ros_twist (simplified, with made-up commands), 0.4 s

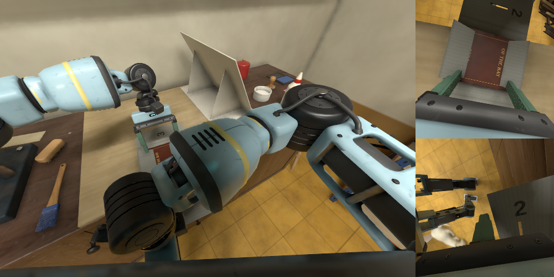R 247 79 17, -7 -2 -100, 95 31 -7, 0. L 519 141 53, -37 -15 -91, -39 92 0, 100. Base. Head -2 48. Camera 205 -3 418, 67 -2 -74, -4 -100 0

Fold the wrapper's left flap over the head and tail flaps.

right_twist: {linear: {x: 0.025, y: 0.023, z: 0.026}, angular: {x: 0.10, y: 0.04, z: -0.05}}
right_gripper: {position: 0.000}
left_twist: {linear: {x: 0.000, y: 0.001, z: 0.000}, angular: {x: 0.00, y: 0.00, z: 0.00}}
left_gripper: {position: 0.088}
cmd_vel: {linear: {x: -0.001, y: -0.001}, angular: {z: 0.000}}
head: {pan: 0.00, tilt: 0.00}
